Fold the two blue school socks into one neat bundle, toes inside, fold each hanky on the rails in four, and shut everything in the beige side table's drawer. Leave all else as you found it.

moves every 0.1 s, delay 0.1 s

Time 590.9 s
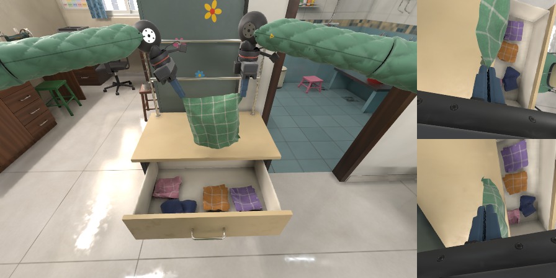C540 R534573402500600500502500400001e640535335 L476573400543590500502499400002e349535329 E500539

hold
hold
hold
L501498499
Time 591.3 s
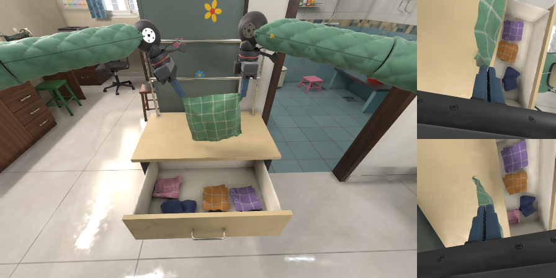C540 R534573401500600500502500400001e641535335 L476573400543590500502499400002e348535329 E500539

hold
hold
hold
hold
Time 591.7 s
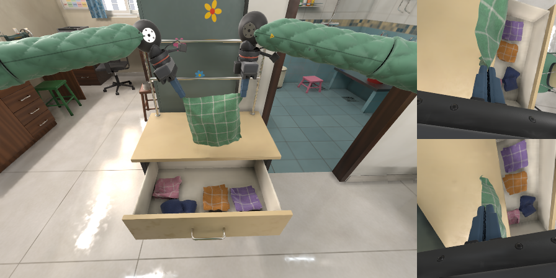C540 R534573401500600500502500400001e641535335 L476573400543590500502499400002e349535329 E500539

hold
hold
hold
hold
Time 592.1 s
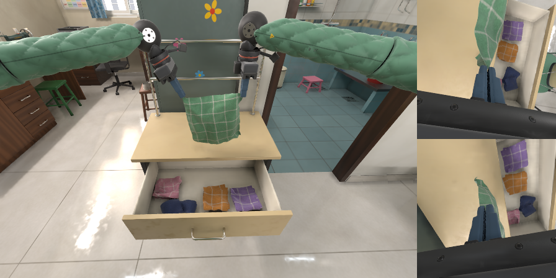C540 R534573401500600500502500400001e641535335 L476573400543590500502499400002e349535329 E500539

hold
hold
hold
hold
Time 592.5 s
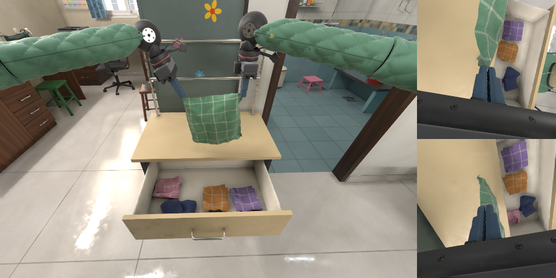C540 R534573401500600500502500400001e641535335 L476573400543590500502499400002e349535329 E500539

hold
hold
hold
hold
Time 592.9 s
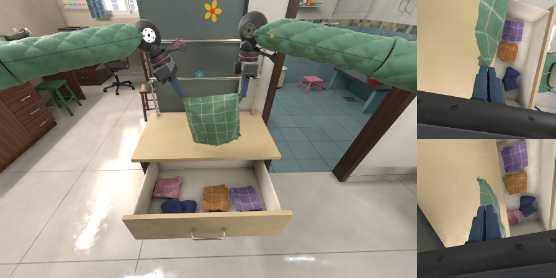C540 R534573401500600500502500400001e641535335 L476573400543590500502499400002e349535329 E500539

hold
hold
hold
hold
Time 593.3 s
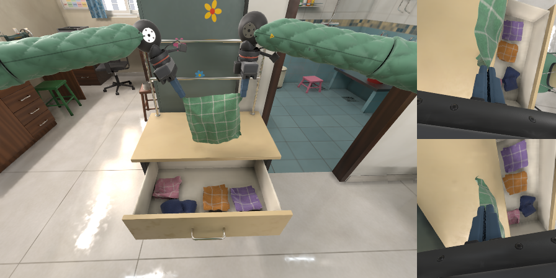C540 R534573401500600500502500400001e641535335 L476573400543590500502499400002e349535329 E500539

hold
hold
hold
hold
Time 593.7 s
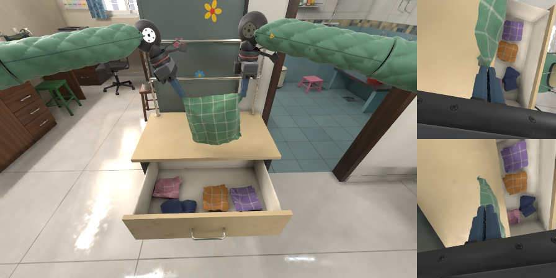C540 R534573401500600500502500400001e641535335 L476573400543590500502499400002e349535329 E500539

hold
hold
hold
hold
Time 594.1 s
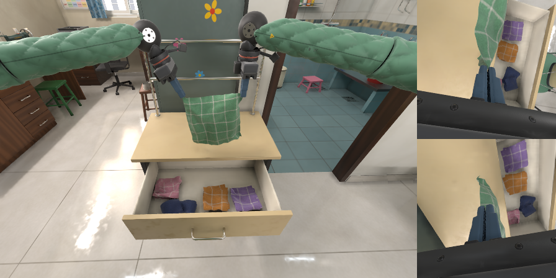C540 R534573401500600500502500400001e641535335 L476573400543590500502499400002e349535329 E500539

hold
hold
hold
R501498501 L501498501
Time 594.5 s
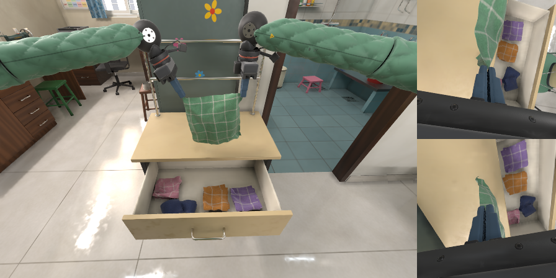C540 R534573401500600500502500400001e641535335 L476573400543590500502499400002e349535329 E500539

R501498504 L500497504
R501499509 L499496509
R501499513e492500506 L499496512
R501499516 L499496515
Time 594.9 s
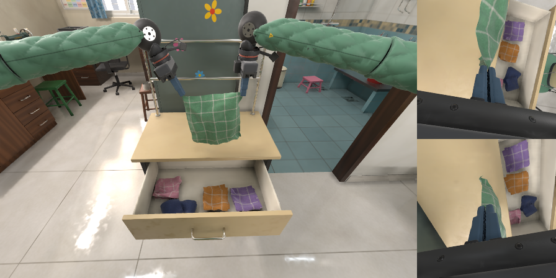C540 R534573405500600500502500400001e639535336 L476572404543590500502499400002e350535330 E500539

R501499517 L498496517500500499500
R502500518 L498496519e512503511
R502500519 L498496519e514501512
R501500519 L499496519e514502512
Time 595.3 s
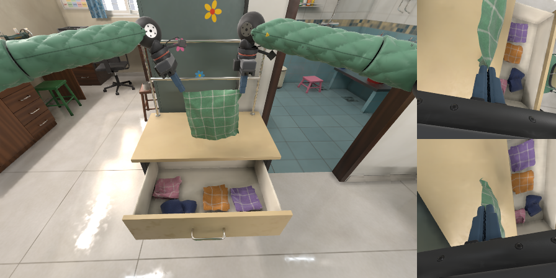C540 R535574413500600500502500400001e636535338 L475571412544590500502499400002e353535332 E500539

R501500519501500500500 L499498518e515504513
R501500520 L500498519e515505513
R501500520 L499499520e516504513
R500501522502500500500 L499499522501500500500
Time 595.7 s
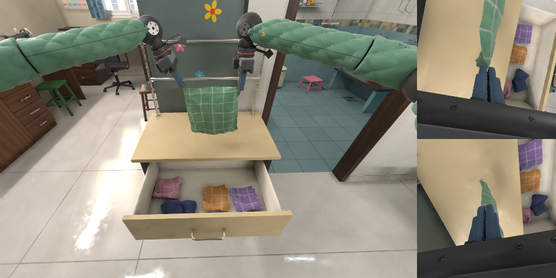C540 R535575422500600500502500400001e632535341 L474571421544590499502498400002e357535336 E500539

R500501524 L500500524502500500500
R500501525502500500500 L500501525
R499502524502500500500 L500502524502499500500
R499503523502500500500 L500503523e519505514
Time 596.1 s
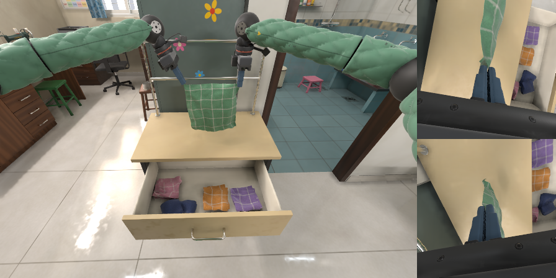C540 R535576433500600502502502400001e626536344 L474572431544590501502500400002e362536339 E500539

R500503520502500500500 L500503520502499500500e518504513
R500504516502500500500 L500503516502499500500
R500505511503500500500 L500505511502499500500
R500506504503500500500 L500507504502499500500
